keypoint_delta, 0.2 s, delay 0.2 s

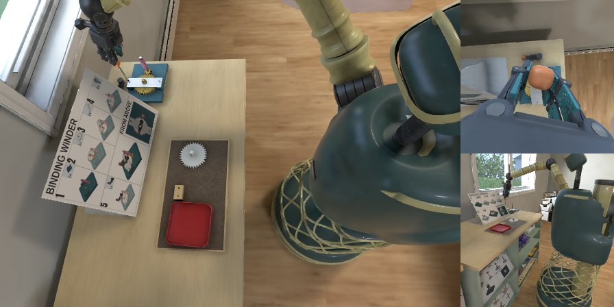R -474 708 672, -32 94 13, 40 1 92, 31. Base. Camera 1668, -7 93 37, 100 8 0

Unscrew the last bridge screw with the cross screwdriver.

R499504539529501468475501412
